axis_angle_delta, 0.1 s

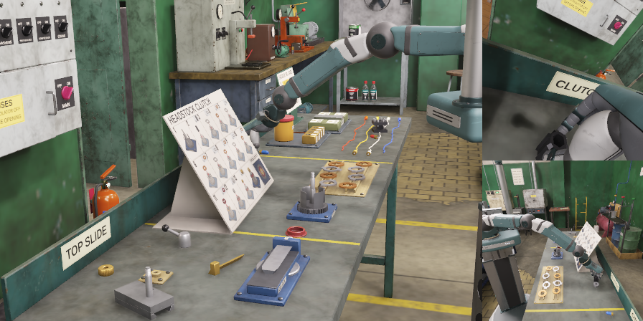R 548 602 37, -12 17 -98, 83 55 -1, 10, tips 15 29 125, 15 66 126, 6 44 69. Base. Camera -1414 890 543, 96 -13 -25, -14 -99 -2

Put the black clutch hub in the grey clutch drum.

position: -0.2 -0.1 3.0; rotation: -0.21 -0.79 -0.57 0.2; gripper: 0.0; thumb: 0.0 0.6 -0.1; index: 0.0 -0.5 -0.1; middle: 0.0 0.0 0.0
base: 0.0 0.0 0.0
